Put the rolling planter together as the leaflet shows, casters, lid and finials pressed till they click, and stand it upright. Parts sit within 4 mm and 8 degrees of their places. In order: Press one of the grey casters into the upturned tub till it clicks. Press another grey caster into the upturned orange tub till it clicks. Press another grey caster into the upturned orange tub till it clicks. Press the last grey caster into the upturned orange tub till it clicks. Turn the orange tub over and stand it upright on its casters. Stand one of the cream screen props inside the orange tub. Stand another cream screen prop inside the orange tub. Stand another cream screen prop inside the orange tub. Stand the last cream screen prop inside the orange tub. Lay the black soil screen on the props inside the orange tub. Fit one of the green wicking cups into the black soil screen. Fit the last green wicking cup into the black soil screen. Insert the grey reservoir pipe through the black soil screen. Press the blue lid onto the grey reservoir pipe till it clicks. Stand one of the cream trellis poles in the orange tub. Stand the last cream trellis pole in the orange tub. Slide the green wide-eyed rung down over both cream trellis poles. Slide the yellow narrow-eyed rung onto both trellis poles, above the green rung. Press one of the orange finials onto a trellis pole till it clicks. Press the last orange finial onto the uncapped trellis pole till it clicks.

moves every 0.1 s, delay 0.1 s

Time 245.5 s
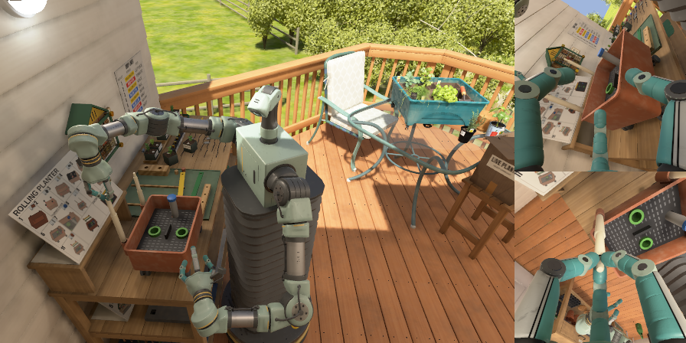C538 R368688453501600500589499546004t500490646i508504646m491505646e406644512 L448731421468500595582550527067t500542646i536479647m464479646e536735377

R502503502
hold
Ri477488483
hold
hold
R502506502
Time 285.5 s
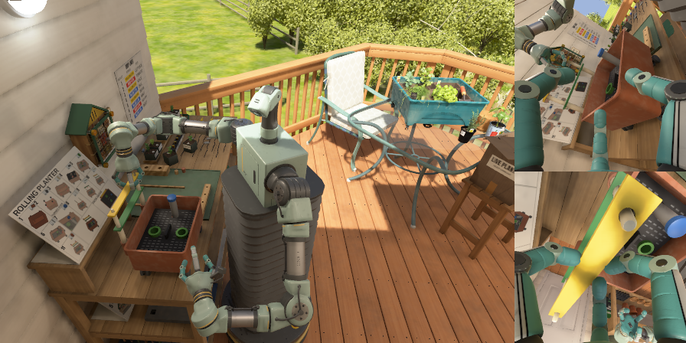C538 R373710492501599484600498493028t500467633i510508632m483509629e398675563 L448731421468500595582550527067t500542646i536479647m464479646e536735377

Rt500497505i504501500m496502500
Rt500494509i512505500m491506505
Rt500494507i518509504m491506506
Rt500498502m492505505
Rt500502497
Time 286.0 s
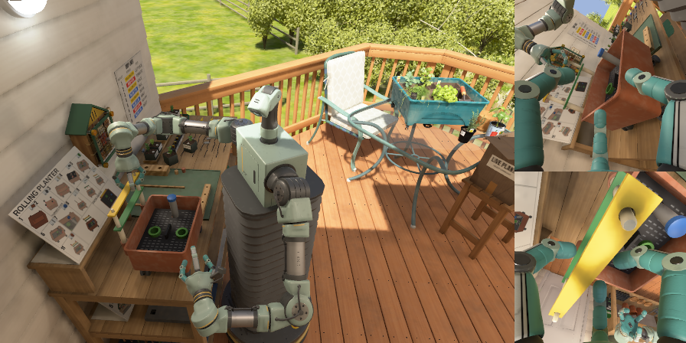C538 R373710492501599484600498493052t500460642i527516635m472515635e398675563 L447731421468500595582550527067t500542646i536479647m464479646e536735377

Rt500504495m498502501
Rt500504496
Rt500502497i501500501
hold
hold
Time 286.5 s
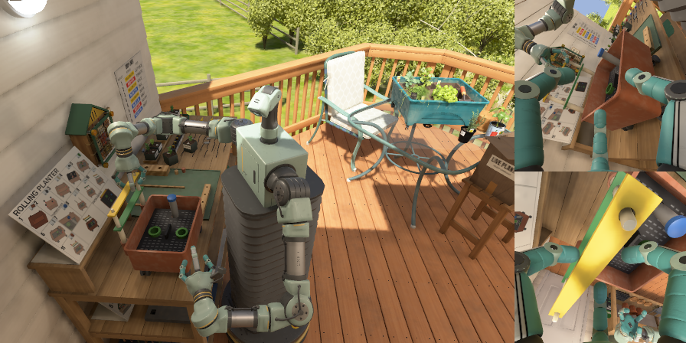C538 R373710492501599484600498493053t500465636i530518636m470517636e398675563 L447731421468500595582550527067t500542646i536479647m464479646e536735377

Rt500498502i502501502m497501502
Rt500487508i510506508m489507508
Rt500471512i525514512m474515512
Rt500464508i530517508m470518509
Rt500470502i525515502m474515503
Rt500482498i517510498m483510498
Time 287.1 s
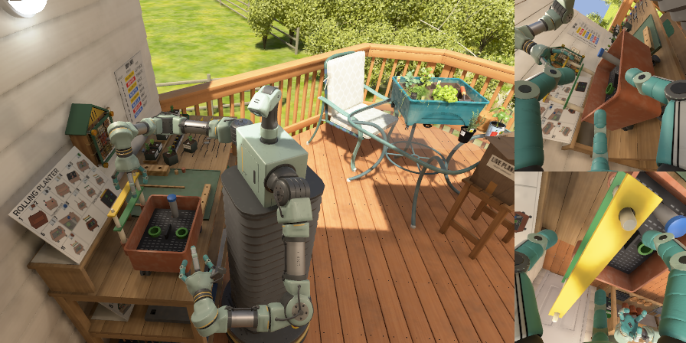C538 R373710492501599484600498493128t500426648i562536648m438536648e398675563 L447731421468500595582550527067t500542646i536479647m464479646e536735377

Rm491505498
Rt500496499
Rt500499500
hold
hold
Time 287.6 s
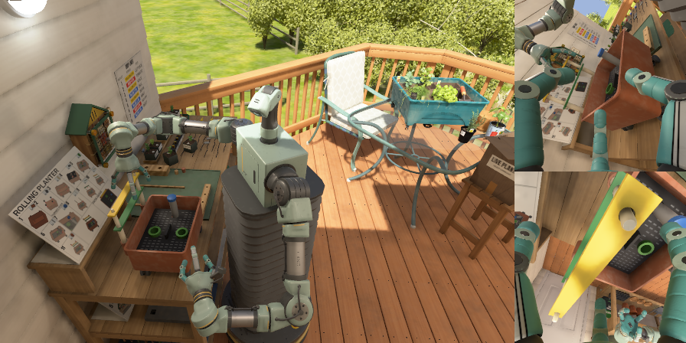C538 R373710492501599484600498493142t500418647i570541646m429541646e398675563 L447731421468500595582550527067t500542646i536479647m464479646e536735377

R502490501t500510500i492495500m508495500
R502482504t500512500i489494500m511494500
R503482517500496501500t500511500i490494500m510494500
R505489533501491502500t500507500i490494500m510494500
R506495550501486502500t500506500i490494500m510494500
R507498560502483503500t500505500i490494500m510494500
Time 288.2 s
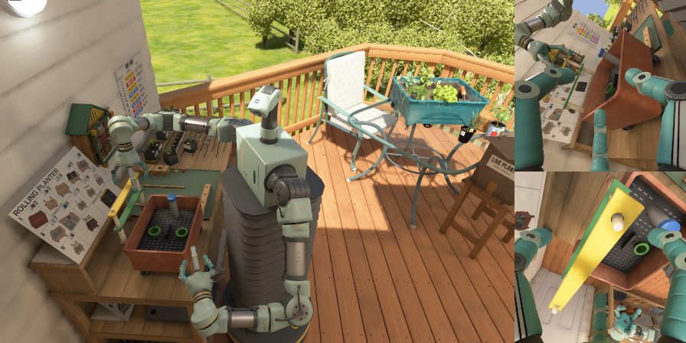C538 R374705496500599484600499497118t500432647i558533647m442533647e399671567 L447731421468500595582550527067t500542646i536479647m464479646e536735377

R508500566502481502500t500506500i490494500m510494500
R509500567502481503500t500507500i490494500m510494500
R509499567502481502500t500508500i490494500m510494500
R509500567502481502500t500509500i490494500m510494500
R508500567502481502500t500509500i490494500m510494500
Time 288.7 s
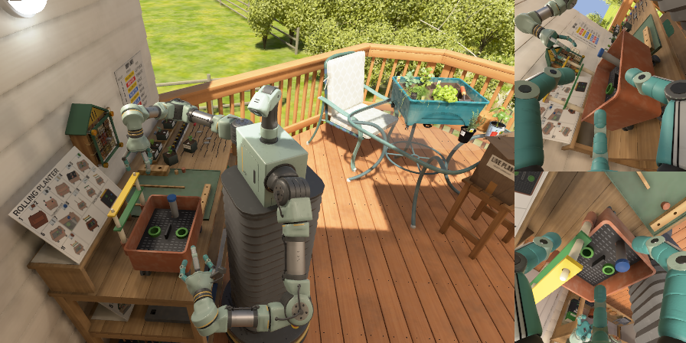C538 R377705527500599487596503527084t500444647i540523647m459523647e412669594 L447731421468500595582550527067t500542646i536479647m464479646e536735377

R508500567502481502500t500509500i490494500m511494500
R508500567502481502500t500510500i489494500m511494500
R509501567502480502500t500512500i495497500m505497500
R509502567502480502500t500512500i495497500m504498500
R509502566502481502500t500513500
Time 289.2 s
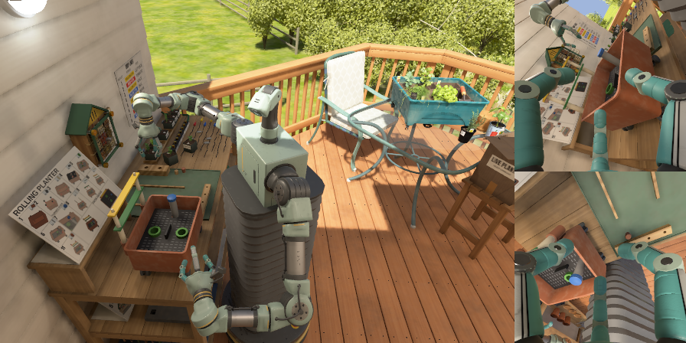C538 R380706556500599490584505553052t500461647i527516647m472516647e428668612 L447731421468500595582550527067t500542646i536479647m464479646e536735377

R509503566503481502500t500503498i494496498m507496498
R508504566503481502500t500504500i499500500m501499500
R508505566503480502500
R509506566502480501500
R509508566502480501500
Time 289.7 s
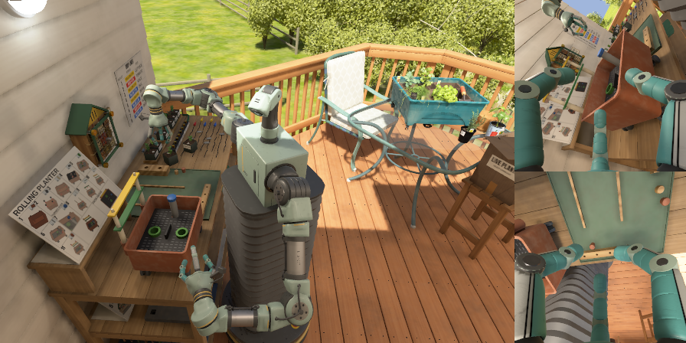C538 R382708582500600493568505573041t500469647i524514646m476514646e441670621 L447731421468500595582550527067t500542646i536479647m464479646e536735377

R509511565502481501500
R508515564502481502500
R508518563503480502500
R508525560503480501500
R508533555503480501500
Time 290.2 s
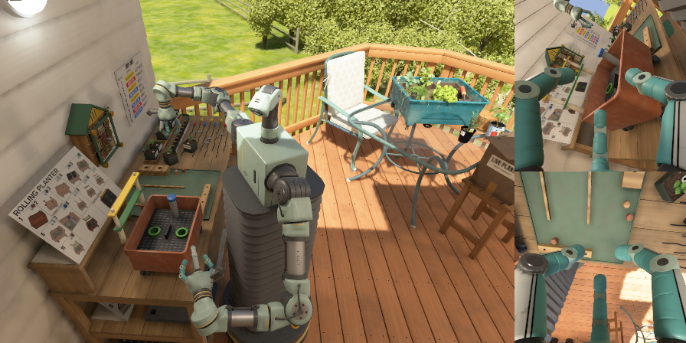C538 R386715614500600496541504591042t500470647i525514647m475514647e454671628 L447731421468500595582550527067t500542646i536479647m464479646e536735377

R507543545502481501500
R505552535502481501500e507508503 Le499500500
R504559522502481501500
R502562512502483501500
R502564505502488501500
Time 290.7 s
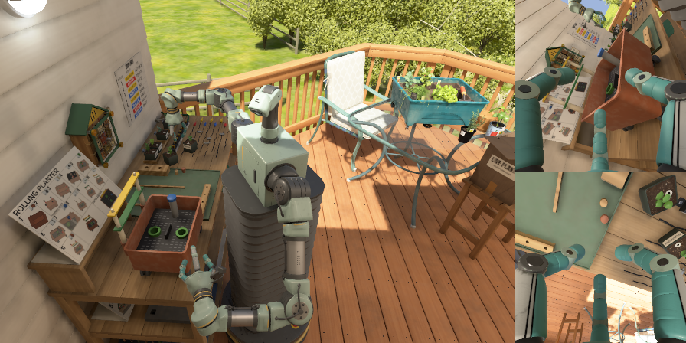C538 R387737631501600499513501599042t500470647i525515647m475514647e457673629 L447731422468500595582550527067t500542646i536479647m464479646e535735377

R502565501
R502565500
R502563500
R502557500
R501551500
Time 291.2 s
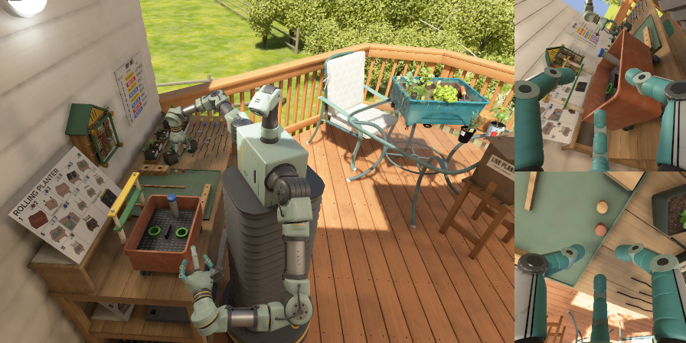C538 R388766631501600500505500600042t500470647i525515647m475514647e449676625 L447731421468500595582550527067t500542646i536479647m464479646e535735377

R501542500
R501534500
R502520500
R502509500
hold
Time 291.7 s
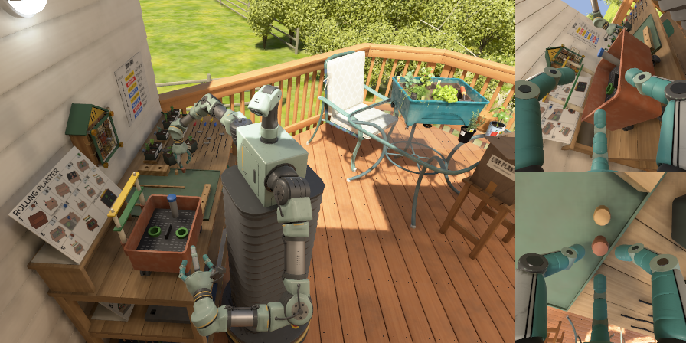C538 R388782632500600500505500600042t500470647i525515647m475514647e441678621 L447731421468500595582550527067t500542646i536479647m464479646e536735377

hold
R501498499
hold
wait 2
R501498497
hold
